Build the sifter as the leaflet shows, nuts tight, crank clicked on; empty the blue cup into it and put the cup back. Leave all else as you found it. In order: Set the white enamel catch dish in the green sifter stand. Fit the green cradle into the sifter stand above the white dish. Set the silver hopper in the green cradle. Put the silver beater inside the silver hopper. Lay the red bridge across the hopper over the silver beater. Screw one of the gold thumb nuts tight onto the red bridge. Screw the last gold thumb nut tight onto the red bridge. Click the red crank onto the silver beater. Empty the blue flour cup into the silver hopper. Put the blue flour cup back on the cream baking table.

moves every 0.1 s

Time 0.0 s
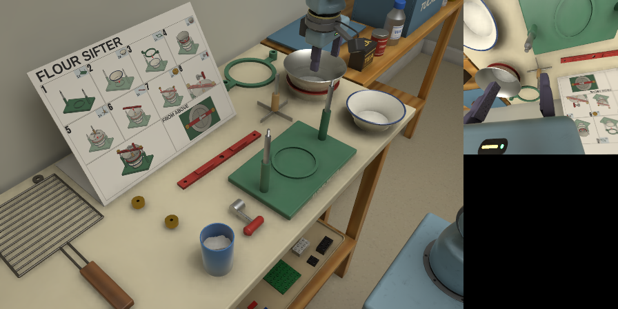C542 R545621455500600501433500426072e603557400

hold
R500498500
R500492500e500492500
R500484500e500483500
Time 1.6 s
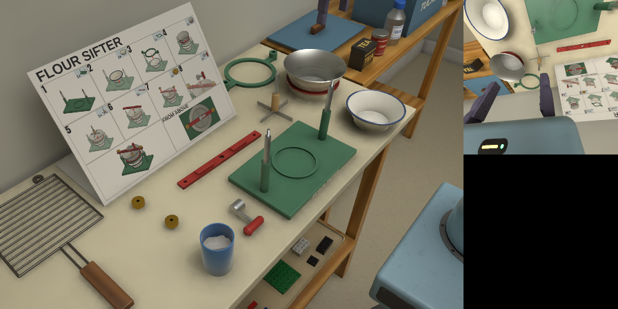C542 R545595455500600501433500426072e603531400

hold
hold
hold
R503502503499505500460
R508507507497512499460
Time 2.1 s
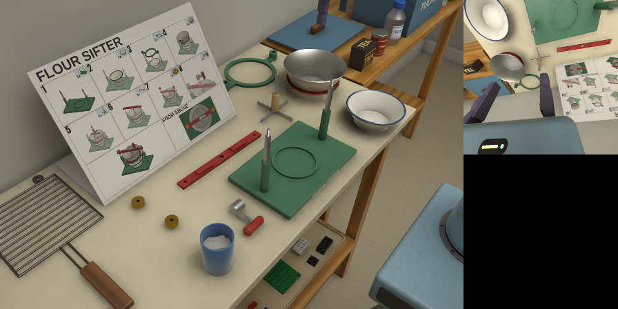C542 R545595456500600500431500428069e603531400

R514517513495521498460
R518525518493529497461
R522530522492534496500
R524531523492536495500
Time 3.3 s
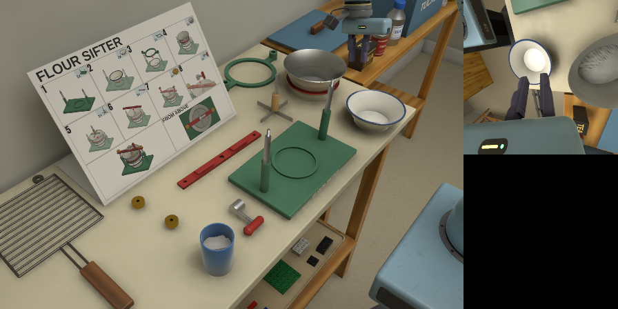C542 R575634483503592462428529564019e591548433

R524531523493534483500
R524532523493533482500
R522530521493530484500
R518527518494526486500
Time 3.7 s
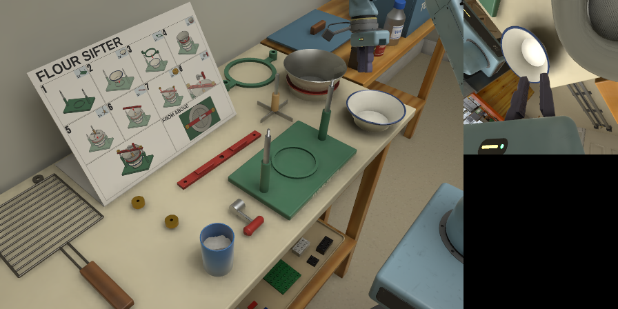C542 R585648492504586449477550583019e586562448

R512522511497516490500
R505516505499507495500
R501509502
hold
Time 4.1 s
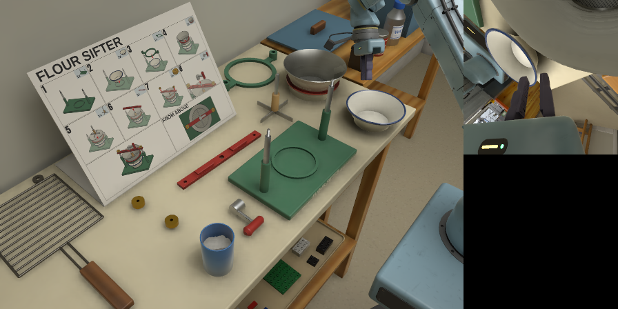C542 R589655496504584446495554584019e585570454

R500500499
hold
R500501499
R501505495499501500500
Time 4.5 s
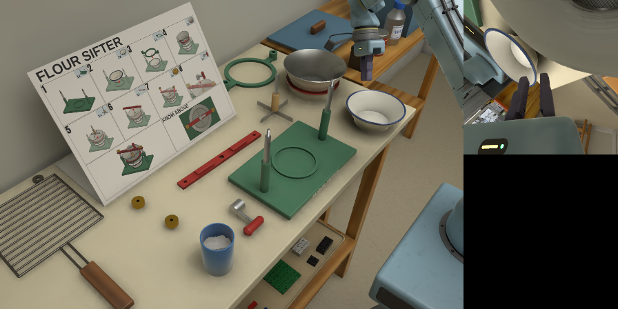C542 R589655495504584446495554584019e585569453

R502510490
R503516485
R502518482
R502515484
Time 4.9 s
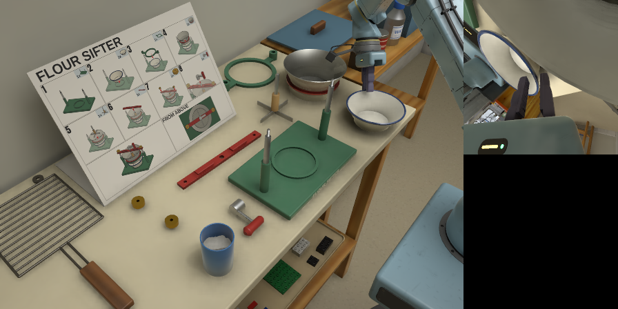C542 R589662489503583445495555583019e583569453

R501510489499500500480
R500504494
R500501497
hold
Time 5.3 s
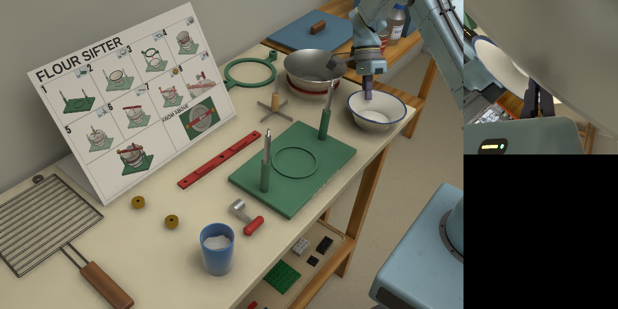C542 R590664486503583444495556583004e583569452

R500500500
hold
hold
R500492500
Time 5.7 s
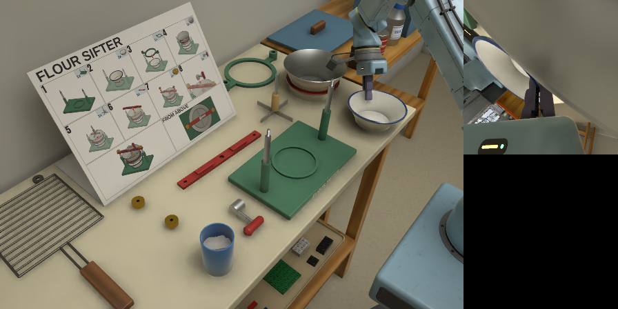C542 R590664486503583444496556583003e582569452

R499482498
R498469492
R495462484500500500500
R491463473
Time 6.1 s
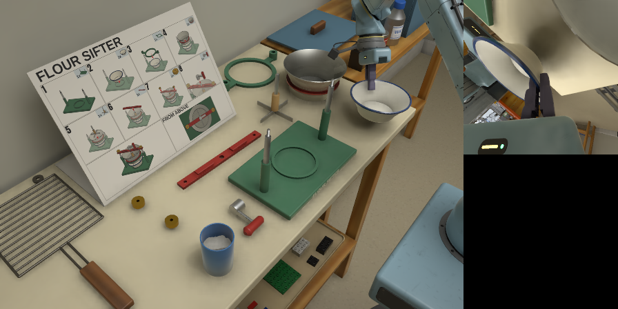C542 R588653482503583445495555583003e584561445

R488467463500500500500
R486471458
R486474458
R482474459
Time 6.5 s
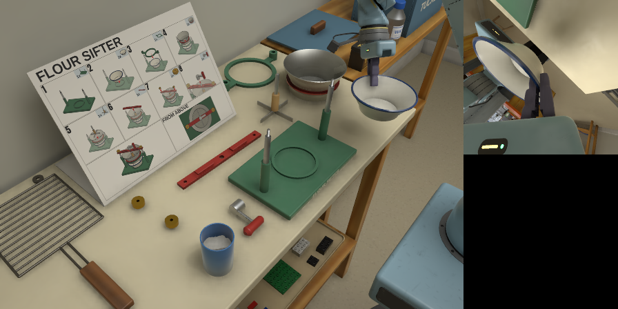C542 R582640465503584446495555584003e585547428

R479472461
R473471465500500500500
R469471471
R464471477
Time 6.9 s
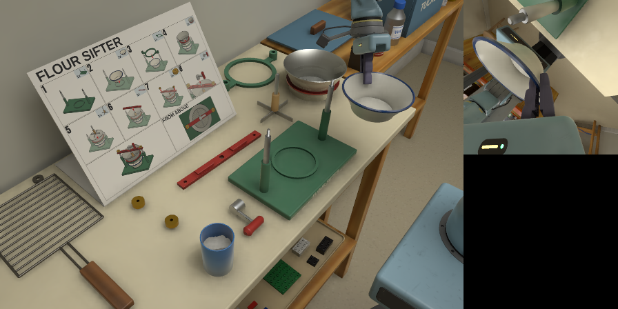C542 R571627450503584446495554584003e588539413

R461472483
R457473489500500499500
R454475493
R452484496
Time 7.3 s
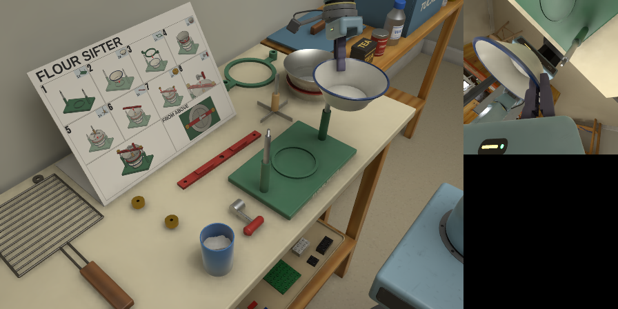C542 R553616445504584446496554584003e586538408

R452494496
R461513497
R472530498
R484540500
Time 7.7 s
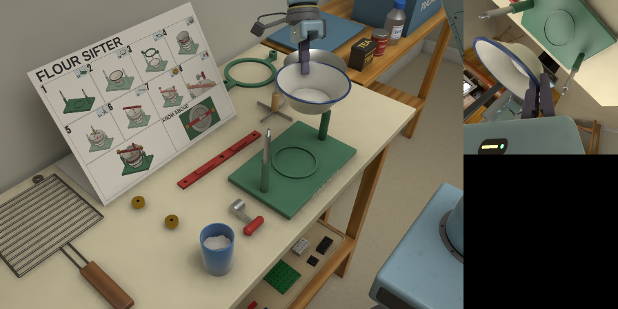C542 R536620445504584446496554584003e575544410

R493542500501500500500
R499542500
R501541500
R501540501
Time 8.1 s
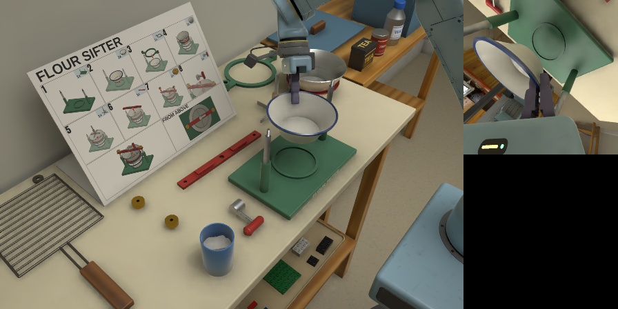C542 R534639444504585447496553585003e567550414

R500537500
R500530500
R500521500
R501510500
